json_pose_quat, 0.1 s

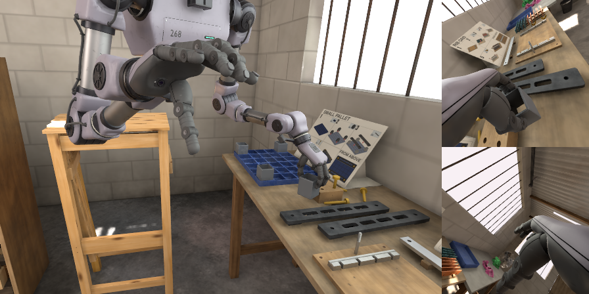R 484 -289 425, 83 -5 -56, 56 16 81, 96, tips 15 -12 123, 26 105 124, 5 106 125, -16 106 122, -40 102 103. L 342 315 94, 0 0 -100, -100 5 0, 50, tips 14 -13 124, 23 -78 126, 5 -79 125, -11 -41 59, -27 -38 54. Base. Camera 709 -500 482, -68 67 -31, 70 72 3
{"right": {"position": [0.484, -0.289, 0.425], "rotation": [0.373, 0.582, 0.665, 0.285], "gripper": 0.096, "thumb": [0.015, -0.012, 0.123], "index": [0.026, 0.105, 0.124], "middle": [0.005, 0.106, 0.125], "ring": [-0.016, 0.106, 0.122], "little": [-0.040, 0.102, 0.103]}, "left": {"position": [0.342, 0.315, 0.094], "rotation": [0.000, -0.690, 0.723, -0.001], "gripper": 0.050, "thumb": [0.014, -0.013, 0.124], "index": [0.023, -0.078, 0.126], "middle": [0.005, -0.079, 0.125], "ring": [-0.011, -0.041, 0.059], "little": [-0.027, -0.038, 0.054]}, "base": [0.000, 0.000, 0.000]}

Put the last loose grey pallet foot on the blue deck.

{"right": {"rotation": [0.373, 0.582, 0.665, 0.284]}, "left": {"position": [0.333, 0.339, 0.138], "rotation": [0.000, -0.757, 0.654, -0.001], "gripper": 0.035, "thumb": [0.017, -0.046, 0.116], "index": [0.022, -0.061, 0.122], "middle": [0.005, -0.062, 0.120], "ring": [-0.011, -0.042, 0.057], "little": [-0.027, -0.039, 0.053]}}
